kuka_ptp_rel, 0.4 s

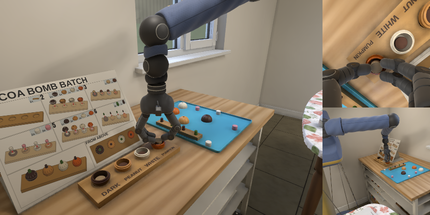R joints 91 9 -111 97 -69 -2 122, 685 102 43, 0 0 -100, 58 82 0, 16, tips 0 -21 159, 15 17 160, -15 18 160. Torso joints 778. Base. Camera 173 450 415, 76 -54 -37, -58 -81 -1

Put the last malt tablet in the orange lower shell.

PTP_REL {A1 -0.08, A2 -0.01, A3 -0.03, A4 -0.08, A5 0.04, A6 -0.05, A7 -0.06}
GRIP(24.4)
SET_thumb({thumb_x 0.0, thumb_y -5.5, thumb_z 1.0})
SET_index({index_x 0.0, index_y 6.2, index_z 0.7})
SET_middle({middle_x 0.0, middle_y 6.8, middle_z 0.9})
